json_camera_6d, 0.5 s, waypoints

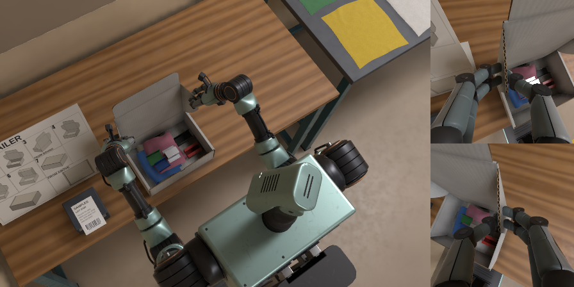R -75 -156 1621, -61 5 79, 53 -71 46, 0, tips 0 -7 144, 12 6 147, -12 7 146. L -313 -13 1549, -9 -27 96, 98 -21 3, 0, tips 0 8 144, 12 -7 147, -12 -6 146. Base. Camera 2476, 6 -37 -93
{"right": {"position": [-0.075, -0.156, 1.621], "rotation": [-0.588, -0.697, -0.410, 0.526, -0.715, 0.460], "gripper": 0.000, "thumb": [0.000, -0.007, 0.144], "index": [0.012, 0.006, 0.147], "middle": [-0.012, 0.007, 0.146]}, "left": {"position": [-0.313, -0.013, 1.549], "rotation": [-0.190, -0.940, -0.283, 0.978, -0.207, 0.029], "gripper": 0.000, "thumb": [0.000, 0.008, 0.144], "index": [0.012, -0.007, 0.147], "middle": [-0.012, -0.006, 0.146]}, "base": [0.000, 0.000, 0.000]}

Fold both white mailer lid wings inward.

{"right": {"position": [-0.082, -0.146, 1.616], "rotation": [-0.464, -0.808, -0.363, 0.587, -0.587, 0.557], "gripper": 0.000, "thumb": [0.000, 0.015, 0.132], "index": [0.012, -0.019, 0.132], "middle": [-0.012, -0.012, 0.136]}, "left": {"position": [-0.301, -0.015, 1.551], "rotation": [-0.350, -0.879, -0.323, 0.935, -0.348, -0.067], "gripper": 0.000, "thumb": [0.000, -0.015, 0.130], "index": [0.012, 0.018, 0.132], "middle": [-0.012, 0.013, 0.137]}, "base": [0.000, 0.000, 0.000]}
